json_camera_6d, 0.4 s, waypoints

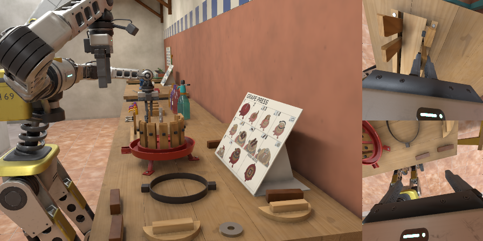R -206 -107 842, 3 98 22, 14 21 -97, 110. L -174 -38 1694, 3 98 21, 99 -6 14, 11. Base. Camera 445, -3 -98 -22
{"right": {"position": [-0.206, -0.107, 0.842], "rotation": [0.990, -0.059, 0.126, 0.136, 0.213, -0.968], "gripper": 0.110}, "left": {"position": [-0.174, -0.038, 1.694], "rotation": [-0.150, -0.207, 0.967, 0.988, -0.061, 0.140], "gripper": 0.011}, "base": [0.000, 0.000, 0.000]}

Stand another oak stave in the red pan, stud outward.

{"right": {"position": [-0.206, -0.108, 0.842], "rotation": [0.990, -0.059, 0.126, 0.136, 0.213, -0.968], "gripper": 0.110}, "left": {"position": [-0.176, -0.086, 1.675], "rotation": [-0.154, -0.213, 0.965, 0.988, -0.065, 0.143], "gripper": 0.000}, "base": [0.000, 0.000, 0.000]}
